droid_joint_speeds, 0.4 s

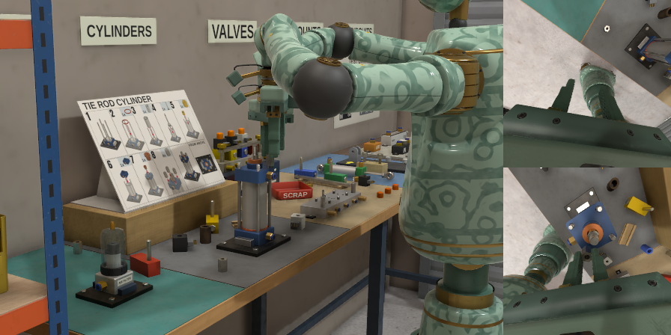R joints 109 8 -104 86 133 -94 45, 458 14 226, 1 0 -100, 86 -52 0, 17. L joints 94 62 -73 126 146 -130 118, 366 264 285, 0 -1 -100, 12 -99 1, 44. Torso joints 385. Base. Camera -17 1530 506, 32 -93 -20, -95 -33 0

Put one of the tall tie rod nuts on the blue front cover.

[0.30, -0.11, -0.39, 0.00, 0.20, 0.41, 1.78, 1.00, 0.00, 0.00, 0.00, 0.00, 0.00, 0.00, 0.00, 0.60, 0.000, 0.000, 0.000, 0.000]
